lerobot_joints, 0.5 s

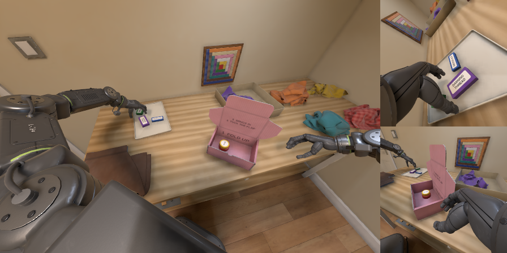R joints 75 51 -84 70 136 -67 -29, 541 -211 952, -46 44 -77, 69 72 0, 34, tips 13 16 104, 18 63 105, 3 63 105, -11 63 102, -23 65 92. L joints 89 80 -117 67 138 -37 -76, 489 573 867, 9 15 -98, -85 53 0, 73, tips 12 4 105, 20 -82 106, 5 -82 105, -8 -34 55, -18 -32 50. Torso joints 720. Base. Head 27 48. Camera 124 37 1389, 60 30 -74, 45 -89 0
{"right_j1.pos": 75.3, "right_j2.pos": 51.4, "right_j3.pos": -84.5, "right_j4.pos": 70.2, "right_j5.pos": 136.0, "right_j6.pos": -67.0, "right_j7.pos": -29.2, "right_grip.pos": 42, "right_thumb_x.pos": 12.6, "right_thumb_y.pos": 16.5, "right_thumb_z.pos": 104.3, "right_index_x.pos": 17.6, "right_index_y.pos": 62.8, "right_index_z.pos": 105.4, "right_middle_x.pos": 3.2, "right_middle_y.pos": 62.8, "right_middle_z.pos": 105.2, "right_ring_x.pos": -10.6, "right_ring_y.pos": 63.2, "right_ring_z.pos": 101.8, "right_little_x.pos": -22.8, "right_little_y.pos": 64.8, "right_little_z.pos": 92.0, "left_j1.pos": 89.0, "left_j2.pos": 80.2, "left_j3.pos": -117.2, "left_j4.pos": 66.7, "left_j5.pos": 138.2, "left_j6.pos": -37.1, "left_j7.pos": -75.9, "left_grip.pos": 91, "left_thumb_x.pos": 12.1, "left_thumb_y.pos": 3.5, "left_thumb_z.pos": 104.5, "left_index_x.pos": 20.2, "left_index_y.pos": -82.1, "left_index_z.pos": 105.5, "left_middle_x.pos": 5.1, "left_middle_y.pos": -82.1, "left_middle_z.pos": 105.0, "left_ring_x.pos": -8.1, "left_ring_y.pos": -34.1, "left_ring_z.pos": 55.3, "left_little_x.pos": -18.3, "left_little_y.pos": -32.5, "left_little_z.pos": 50.0, "t1.pos": 720.2, "forward.pos": 0.0, "left.pos": 0.0, "turn_left.pos": 0.0, "pan.pos": 26.9, "tilt.pos": 48.0}

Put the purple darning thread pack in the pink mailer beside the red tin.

{"right_j1.pos": 75.3, "right_j2.pos": 51.4, "right_j3.pos": -84.5, "right_j4.pos": 70.3, "right_j5.pos": 136.0, "right_j6.pos": -66.9, "right_j7.pos": -29.2, "right_grip.pos": 42, "right_thumb_x.pos": 12.7, "right_thumb_y.pos": 16.4, "right_thumb_z.pos": 104.3, "right_index_x.pos": 17.7, "right_index_y.pos": 62.6, "right_index_z.pos": 105.3, "right_middle_x.pos": 3.2, "right_middle_y.pos": 62.0, "right_middle_z.pos": 105.2, "right_ring_x.pos": -10.6, "right_ring_y.pos": 62.4, "right_ring_z.pos": 101.8, "right_little_x.pos": -23.6, "right_little_y.pos": 64.5, "right_little_z.pos": 92.0, "left_j1.pos": 80.6, "left_j2.pos": 76.3, "left_j3.pos": -115.8, "left_j4.pos": 66.5, "left_j5.pos": 144.3, "left_j6.pos": -30.1, "left_j7.pos": -79.6, "left_grip.pos": 69, "left_thumb_x.pos": 12.3, "left_thumb_y.pos": -4.5, "left_thumb_z.pos": 104.6, "left_index_x.pos": 20.1, "left_index_y.pos": -74.5, "left_index_z.pos": 105.6, "left_middle_x.pos": 5.0, "left_middle_y.pos": -72.0, "left_middle_z.pos": 105.0, "left_ring_x.pos": -8.1, "left_ring_y.pos": -34.1, "left_ring_z.pos": 55.3, "left_little_x.pos": -18.0, "left_little_y.pos": -32.6, "left_little_z.pos": 49.2, "t1.pos": 720.2, "forward.pos": 0.0, "left.pos": -0.2, "turn_left.pos": 0.0, "pan.pos": 26.8, "tilt.pos": 48.0}
